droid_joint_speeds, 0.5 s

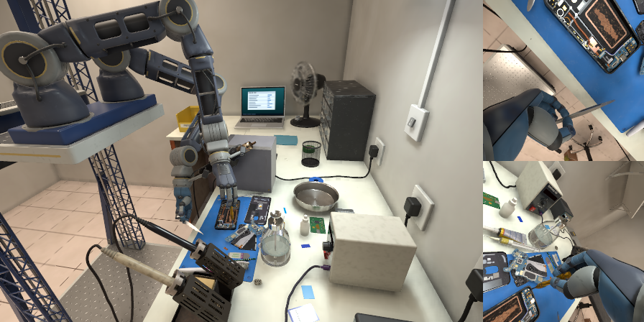R joints -33 72 -13 106 100 -32 -11, 643 -97 103, 1 -13 -99, 47 -88 12, 0, tips 17 34 103, 21 47 105, 5 44 105, -9 32 50. L joints 33 110 42 115 24 -30 40, 484 -117 24, 15 -94 -32, 10 -30 95, 0, tips 15 -31 90, 17 -43 92, 6 -37 58, -8 -34 51. Torso joints 722. Camera 813 -630 516, -21 87 -45, 98 20 -6

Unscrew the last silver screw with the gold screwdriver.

[0.01, 0.01, 0.00, -0.01, 0.00, 0.00, 0.00, 1.00, 0.000, 0.000, 0.000, 0.000, 0.000, 0.000, 0.000, 0.000, 0.000, 0.000, 0.000, 0.000, 0.00, 0.00, 0.00, 0.00, 0.00, 0.00, 0.00, 1.00, 0.000, 0.000, 0.000, 0.000, 0.000, 0.000, 0.000, 0.000, 0.000, 0.000, 0.000, 0.000, 0.000]
